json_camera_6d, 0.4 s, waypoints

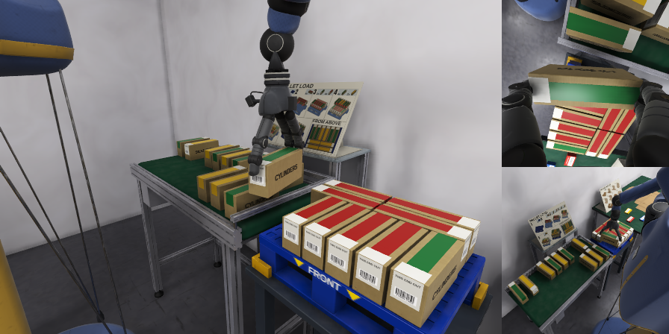R 66 -21 689, 3 95 30, 59 -26 76, 152, tips 0 -97 173, 15 96 174, -15 96 174. Base. Camera 372, -2 -96 -30
{"arm": {"position": [0.066, -0.021, 0.689], "rotation": [-0.803, -0.157, 0.575, 0.595, -0.256, 0.762], "gripper": 0.152, "thumb": [0.000, -0.097, 0.173], "index": [0.015, 0.096, 0.174], "middle": [-0.015, 0.096, 0.174]}, "base": [0.000, 0.000, 0.000]}

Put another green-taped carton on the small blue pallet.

{"arm": {"position": [0.088, 0.003, 0.659], "rotation": [-0.647, -0.207, 0.734, 0.762, -0.216, 0.611], "gripper": 0.152, "thumb": [0.000, -0.068, 0.182], "index": [0.015, 0.074, 0.182], "middle": [-0.015, 0.070, 0.183]}, "base": [0.000, 0.000, 0.000]}
